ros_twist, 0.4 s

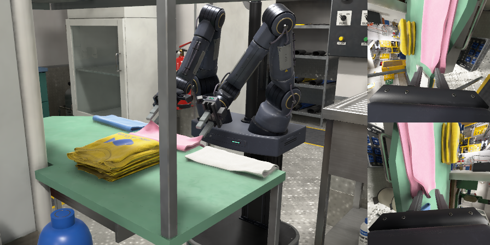R 501 -108 904, 86 11 -50, 49 6 87, 32. L 467 108 904, 86 10 -50, -49 -6 -87, 32. Base. Camera 1456 910 1267, -72 -65 -26, -67 75 0

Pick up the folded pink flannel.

right_twist: {linear: {x: -0.103, y: -0.008, z: 0.007}, angular: {x: -0.05, y: 0.38, z: -0.04}}
right_gripper: {position: 0.032}
left_twist: {linear: {x: -0.085, y: -0.005, z: 0.002}, angular: {x: -0.04, y: 0.37, z: -0.01}}
left_gripper: {position: 0.032}
cmd_vel: {linear: {x: 0.000, y: 0.000}, angular: {z: 0.000}}
